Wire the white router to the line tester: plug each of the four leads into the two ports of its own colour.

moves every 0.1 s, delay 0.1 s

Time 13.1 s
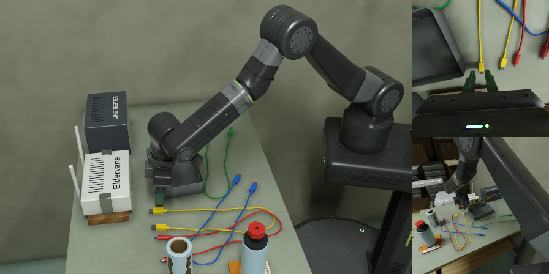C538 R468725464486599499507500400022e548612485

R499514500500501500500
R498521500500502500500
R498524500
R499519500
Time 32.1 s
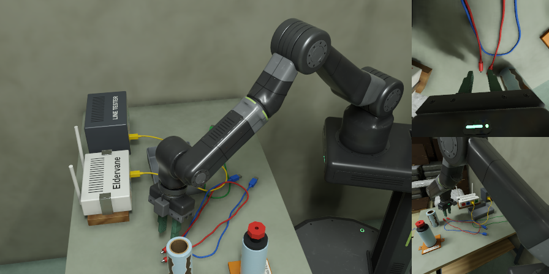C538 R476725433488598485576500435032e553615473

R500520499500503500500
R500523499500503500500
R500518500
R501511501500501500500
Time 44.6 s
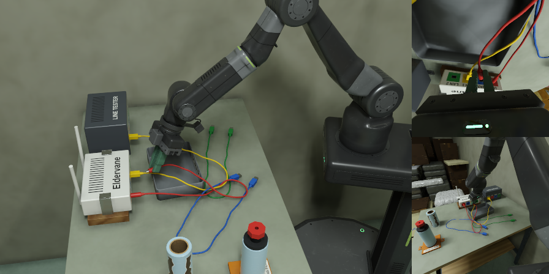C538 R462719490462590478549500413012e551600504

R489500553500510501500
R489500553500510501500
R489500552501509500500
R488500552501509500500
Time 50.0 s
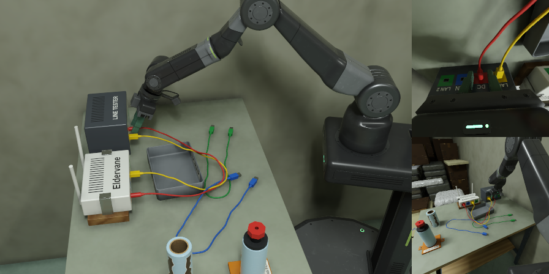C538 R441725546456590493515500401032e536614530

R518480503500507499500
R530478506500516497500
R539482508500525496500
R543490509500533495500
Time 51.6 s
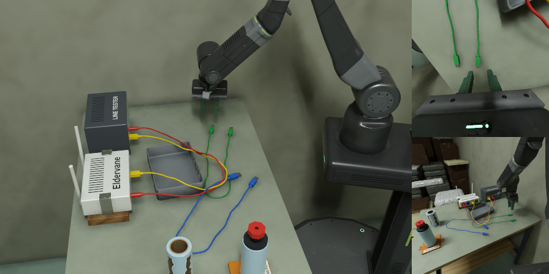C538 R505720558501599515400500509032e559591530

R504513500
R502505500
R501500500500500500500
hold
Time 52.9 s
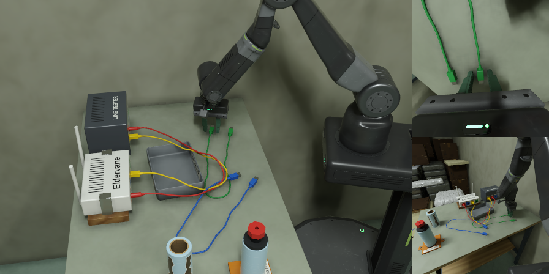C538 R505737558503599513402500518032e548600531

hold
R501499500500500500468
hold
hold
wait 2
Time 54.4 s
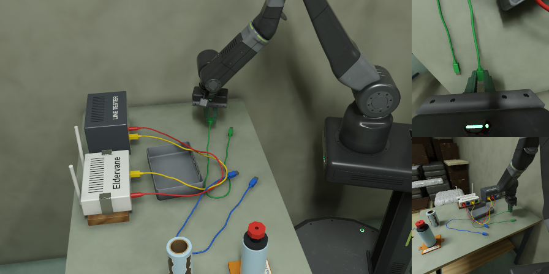C538 R504724556502599514401500513014e557593529

R472491468501469500500
R472498467500468500500
R472501468500467500500
R472500467500467501500
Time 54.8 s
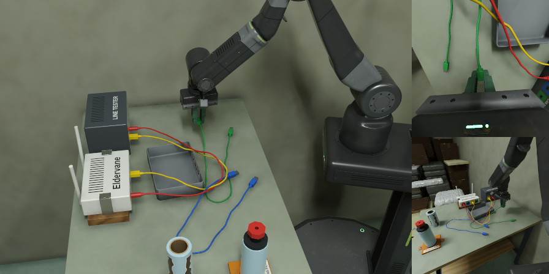C538 R492719543496599514405500469014e556593522

R472500467500467501500
R472500467500467501500
R472501467500468501500
R472501467500468501500
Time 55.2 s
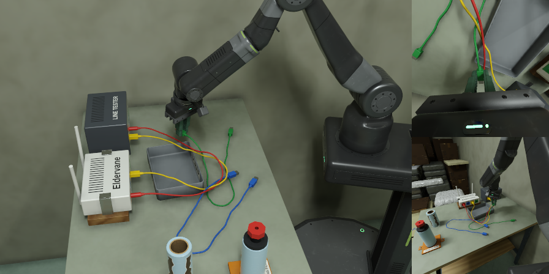C538 R479719529489599511432500427014e552597516

R472500467500467500500
R472500468500467500500
R472501468499468501500
R472503469499469501500
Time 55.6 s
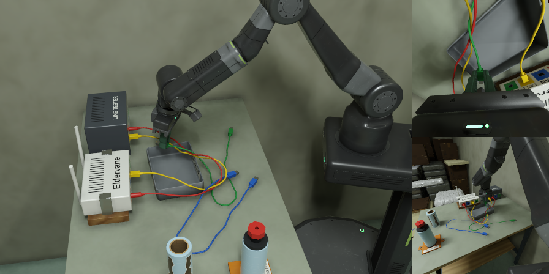C538 R467720514485599505475501403014e547603510

R474507475500475501500
R478511481500482501500
R485511490500490500500
R492508497
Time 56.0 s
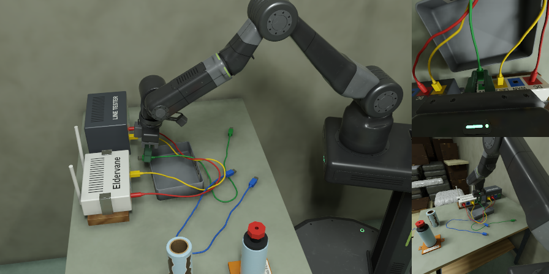C538 R454724502484599498515500401014e539613505

R497504500
R500500501499500501500
hold
hold
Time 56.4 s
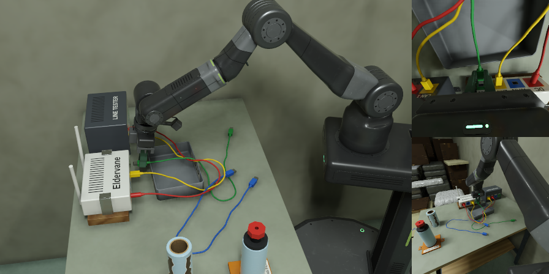C538 R452726502484599497516500401014e538615505

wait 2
R500500500
R498501500
R496501501
R496500501
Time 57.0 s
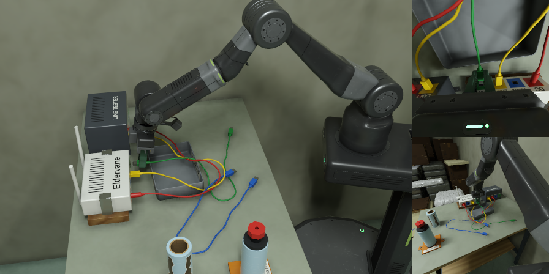C538 R452726502483599497516500401014e538615505

R496500500
R496500499
R496499499
R495499500
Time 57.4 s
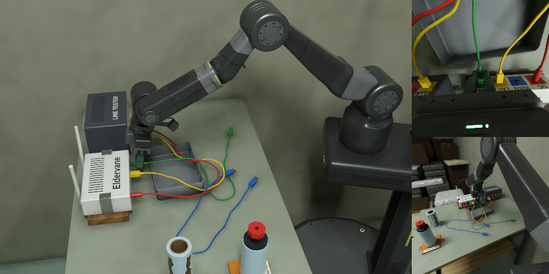C538 R449726501484599497516500401014e536617505

R494499500
R494499500
R493499499
R492499499
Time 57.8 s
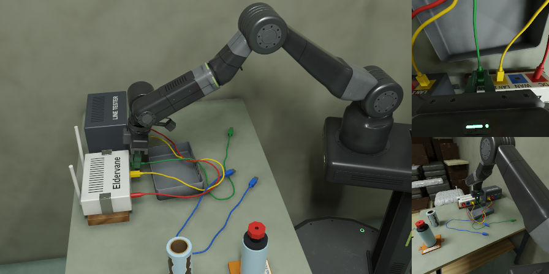C538 R448726501484599497516500401014e535619505

R492499499
R492499499
R491499499
R490499499500500503500
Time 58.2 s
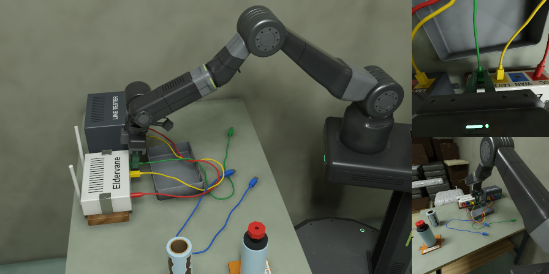C538 R447726501486599497516500401014e534621505

R492499499
R494499499
R496499500
R497499500
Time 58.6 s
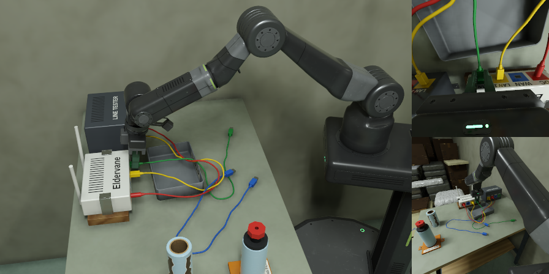C538 R447726501486599498515500401014e534621505

R499499500
R501499501
R502499501
hold
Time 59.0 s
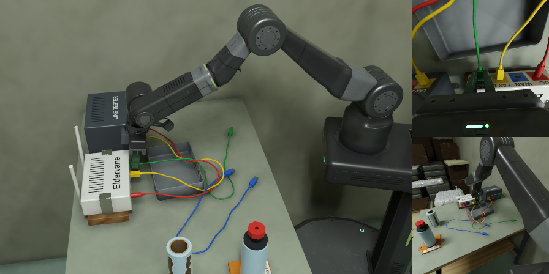C538 R447726501484599497516500401014e535619505

hold
hold
hold
R503499502
hold
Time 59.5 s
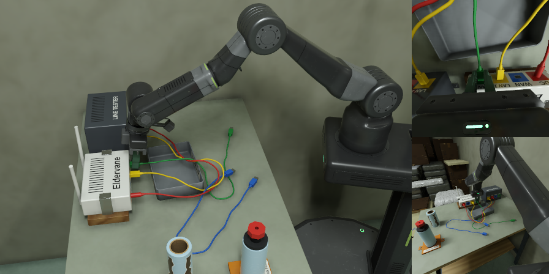C538 R447726501483599497516500401014e535619505

hold
R501499501500500500500
hold
hold
hold
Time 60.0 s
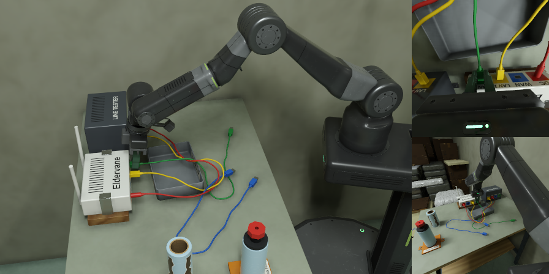C538 R447726501483599497516500401014e535619505

R501499501
hold
hold
hold
R501499501500500500518
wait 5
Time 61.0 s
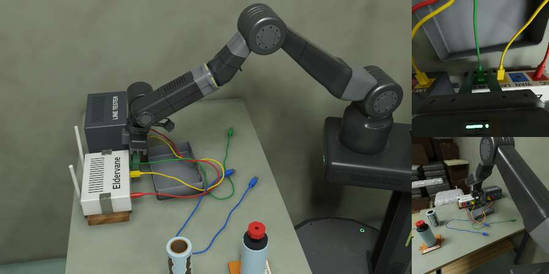C538 R447726501483599497516500401032e535619505

R502497501
R508490502
R515482505500503500500
R524476511500509500500
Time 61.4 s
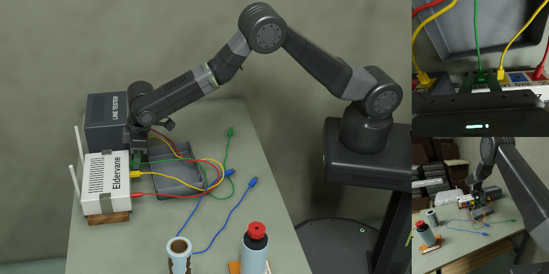C538 R448725501483599497516500401032e536617505

R531477518500515500500
R537485525500522499500
R540493529500527499500
R540498530500529499500
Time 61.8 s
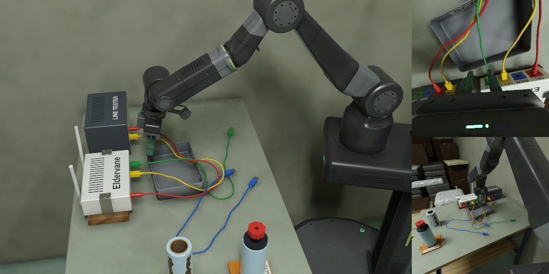C538 R461716509483599501494500400032e546605508

R539499531500530500500
R539499531500530500500
R540499530500530499500
R540499530500530499500
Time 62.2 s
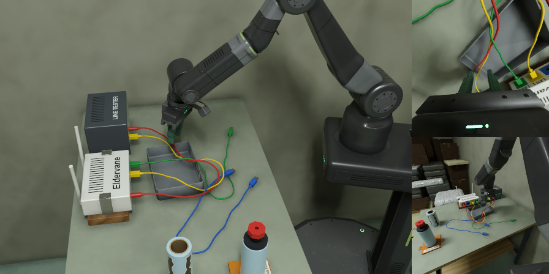C538 R478716522486599508451500413032e554595513

R539499530500530500500
R539499531500530500500
R540500530499530499500
R540500530499530499500
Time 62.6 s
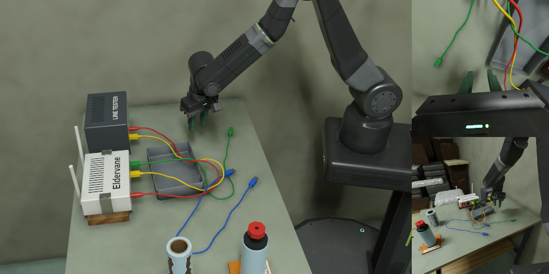C538 R495716535491599513417500444032e562589519

R539500530500530500500
R539501530500530500500
R538503529500529500500
R533511524500524499500
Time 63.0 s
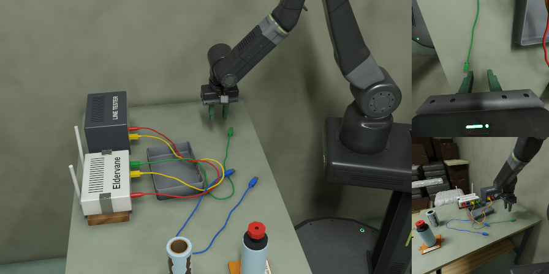C538 R512716548498599514401499487032e568585525

R525519518500518499500
R514520510500510500500
R505515504
R501508500500501500500
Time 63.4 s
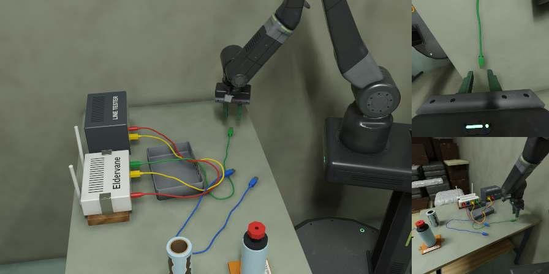C538 R523723556502599513401500515032e566586530

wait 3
R501499500
hold
R500499499
hold
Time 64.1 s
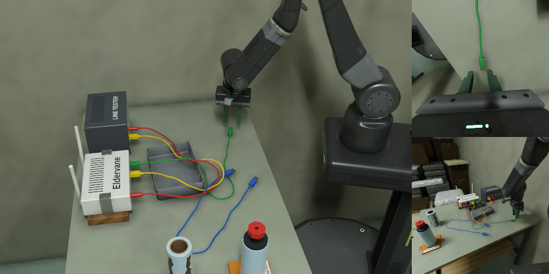C538 R523725556502599513401500516032e564587530

hold
R501501500
R500507498
R498513497
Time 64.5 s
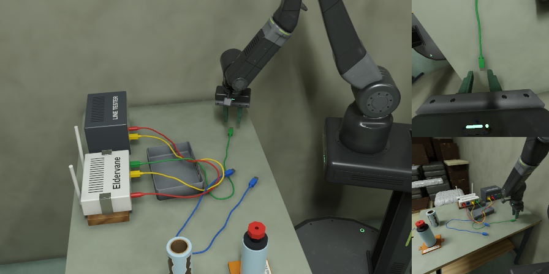C538 R523725556502599513401500516032e564588530

R498520496
R498523496
R499519497
R500512499
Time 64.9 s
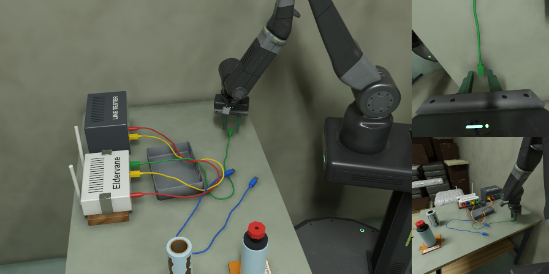C538 R522734554502599513401500516032e557593529

R502505500
R501501500
hold
R501499500500500500468
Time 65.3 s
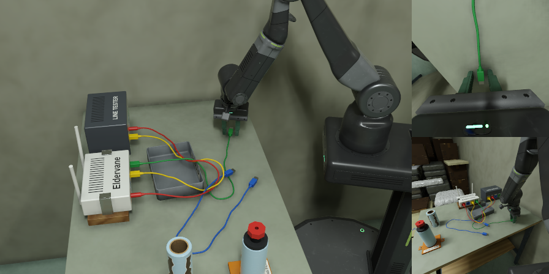C538 R522737554502599513401500516032e554595529

hold
hold
hold
hold
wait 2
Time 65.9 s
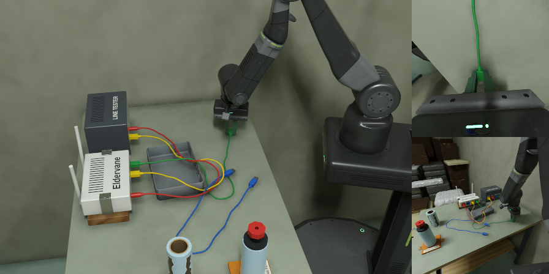C538 R522737554502599513401500516014e554595529

hold
R500490500
R500479500
R496466501500497500500
R489460503500491500500
R477468506501481500500
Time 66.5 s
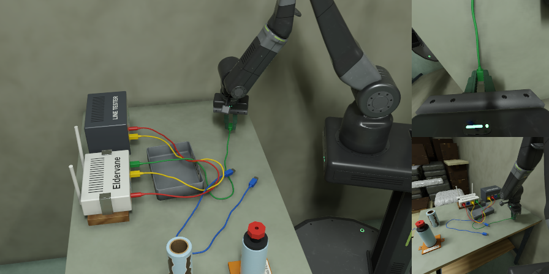C538 R521728554502599513401500514014e560590529

R466481508501473500500
R459492509500469500500
R457499509500467500500
R458501510501466501500
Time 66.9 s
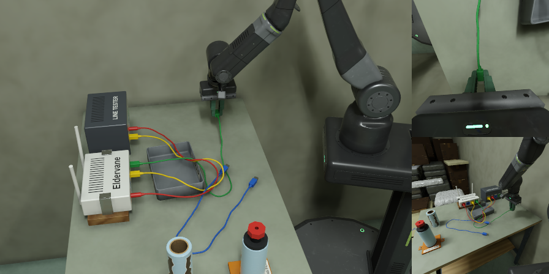C538 R507719558497599514403500477014e562588530

R458501510501466501500
R458500509500467501500
R458500509500467501500
R458500509500466501500
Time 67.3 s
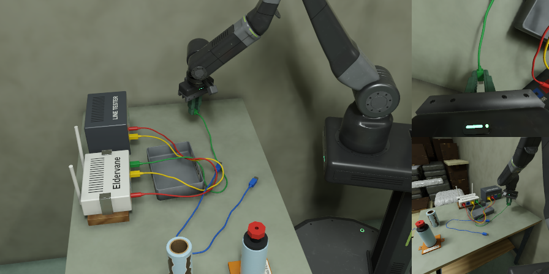C538 R488720562490599511426500432014e554595533

R458501509500466501500
R458501509501466501500
R458501509501467501500
R457502508500468501500
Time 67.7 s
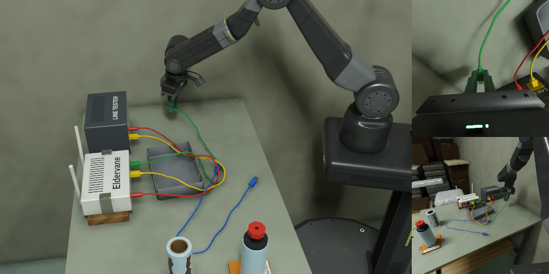C538 R469720566485599505469500405014e545604537

R457504507500471501500
R461508504500479500500
R467511500500487500500
R477510498500494501500
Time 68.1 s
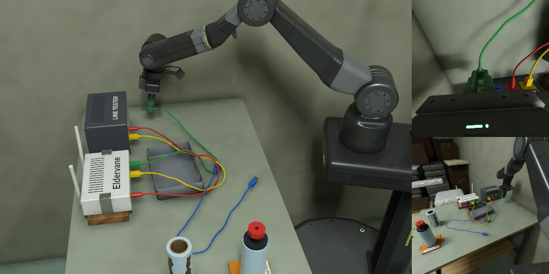C538 R450723569484599498510500401014e534618541

R488506498
R495502499
hold
hold
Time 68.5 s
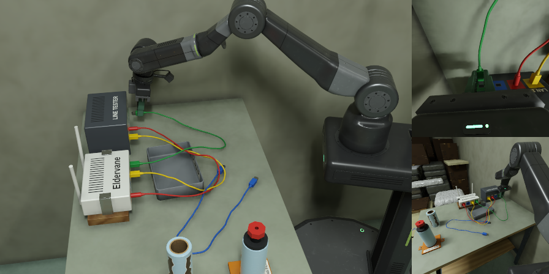C538 R443726569484599497515500401014e530626541

hold
R500499500
R498499500
R496499499
R496499499
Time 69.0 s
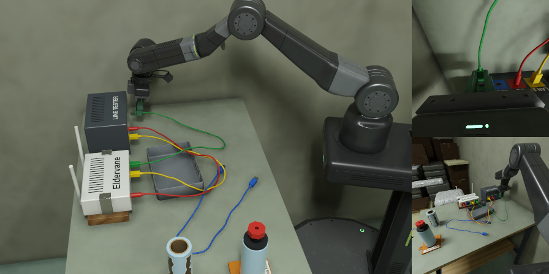C538 R441726569484599497515500401014e529627541

R496499499
R495499499
R495500499
R495499499
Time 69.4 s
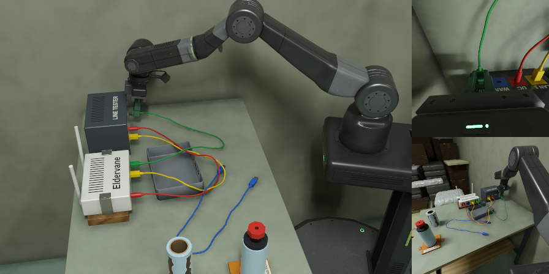C538 R440726568484599497515499401014e528629541

R494499499
R493499499
R493499499
R492499499
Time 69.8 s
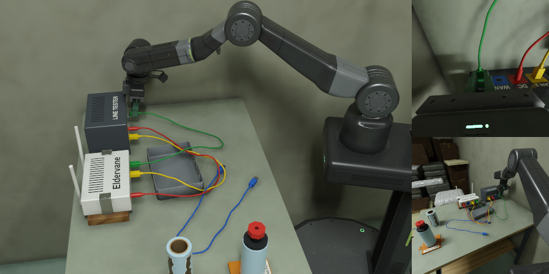C538 R438726568485599497516499401014e527631541

R490499498
R489499498
R491499498
hold
